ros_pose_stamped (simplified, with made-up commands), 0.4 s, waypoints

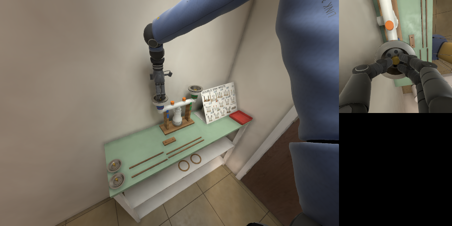R 806 -38 335, 0 0 -100, -99 -11 0, 14, tips 0 -19 177, 15 17 178, -15 17 178. Base. Head -8 38. Camera 143 -15 716, 78 -10 -62, -13 -99 0
pose: {position: {x: 0.8064, y: -0.0375, z: 0.3354}, orientation: {x: -0.744, y: 0.668, z: 0.001, w: 0.002}}
gripper: {position: 0.0136}
thumb: {thumb_x: 0.0000, thumb_y: -0.0191, thumb_z: 0.1767}
index: {index_x: 0.0152, index_y: 0.0174, index_z: 0.1785}
middle: {middle_x: -0.0152, middle_y: 0.0167, middle_z: 0.1777}
base: {forward: 0.0000, left: 0.0000, turn_left: 0.000}
head: {pan: -0.133, tilt: 0.663}

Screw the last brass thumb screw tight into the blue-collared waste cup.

pose: {position: {x: 0.8060, y: -0.0374, z: 0.3357}, orientation: {x: -0.951, y: 0.308, z: -0.001, w: 0.002}}
gripper: {position: 0.0140}
thumb: {thumb_x: 0.0000, thumb_y: -0.0196, thumb_z: 0.1764}
index: {index_x: 0.0152, index_y: 0.0182, index_z: 0.1785}
middle: {middle_x: -0.0152, middle_y: 0.0168, middle_z: 0.1777}
head: {pan: -0.132, tilt: 0.663}
